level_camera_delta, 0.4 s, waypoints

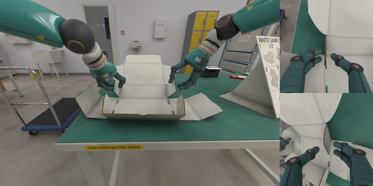R 159 153 418, -50 85 15, 87 49 7, 36, tips 0 -27 145, 12 26 147, -12 26 147. L -108 168 417, 15 77 62, 99 -12 -10, 22, tips 0 20 146, 12 -19 146, -12 -19 147. Base. Head 0 26. Camera 240, 0 43 90, 100 0 0

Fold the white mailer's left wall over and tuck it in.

R500500500500500500501t500500500i500500500m500500500 L500500500500499501489t500495500i500505500m500505500 B500500500 E498499
